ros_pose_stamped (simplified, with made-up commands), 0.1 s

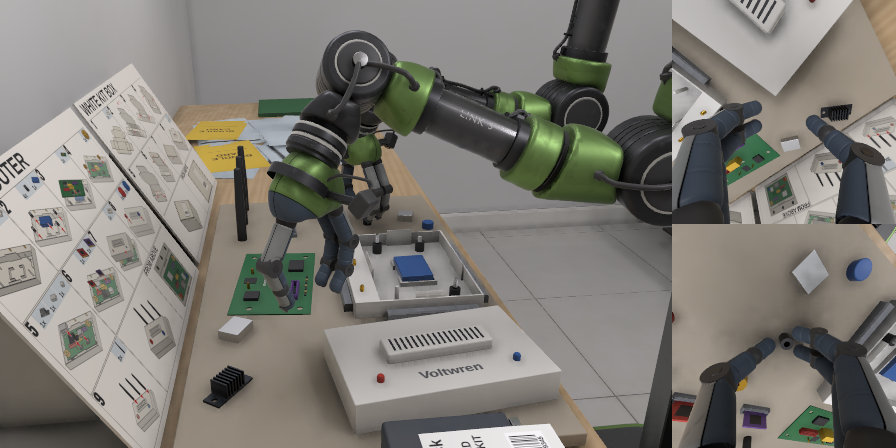R 480 -217 39, -10 15 -98, -56 81 18, 18, tips 0 -18 145, 12 17 147, -12 17 146. L 608 185 109, 1 1 -100, 76 65 1, 48, tips 0 33 145, 12 -32 146, -12 -32 146. Base. Camera 643 804 435, -10 -92 -38, -99 11 -1
right_pose: {position: {x: 0.4803, y: -0.2172, z: 0.0391}, orientation: {x: 0.295, y: -0.951, z: -0.086, w: 0.028}}
right_gripper: {position: 0.0184}
right_thumb: {thumb_x: 0.0000, thumb_y: -0.0183, thumb_z: 0.1452}
right_index: {index_x: 0.0115, index_y: 0.0171, index_z: 0.1465}
right_middle: {middle_x: -0.0115, middle_y: 0.0174, middle_z: 0.1462}
left_pose: {position: {x: 0.6083, y: 0.1855, z: 0.1093}, orientation: {x: 0.417, y: 0.909, z: 0.005, w: 0.005}}
left_gripper: {position: 0.0484}
left_thumb: {thumb_x: 0.0000, thumb_y: 0.0334, thumb_z: 0.1450}
left_index: {index_x: 0.0115, index_y: -0.0323, index_z: 0.1464}
left_middle: {middle_x: -0.0115, middle_y: -0.0320, middle_z: 0.1463}
base: {forward: 0.0000, left: 0.0000, turn_left: 0.000}

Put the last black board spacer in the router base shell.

right_pose: {position: {x: 0.4801, y: -0.2168, z: 0.0345}, orientation: {x: 0.295, y: -0.951, z: -0.086, w: 0.027}}
right_gripper: {position: 0.0196}
right_thumb: {thumb_x: 0.0000, thumb_y: -0.0189, thumb_z: 0.1456}
right_index: {index_x: 0.0115, index_y: 0.0178, index_z: 0.1467}
right_middle: {middle_x: -0.0115, middle_y: 0.0181, middle_z: 0.1464}
left_pose: {position: {x: 0.6084, y: 0.1857, z: 0.1092}, orientation: {x: 0.417, y: 0.909, z: 0.005, w: 0.005}}
left_gripper: {position: 0.0486}
left_thumb: {thumb_x: 0.0000, thumb_y: 0.0336, thumb_z: 0.1450}
left_index: {index_x: 0.0115, index_y: -0.0326, index_z: 0.1464}
left_middle: {middle_x: -0.0115, middle_y: -0.0323, middle_z: 0.1463}
base: {forward: 0.0001, left: 0.0001, turn_left: 0.000}
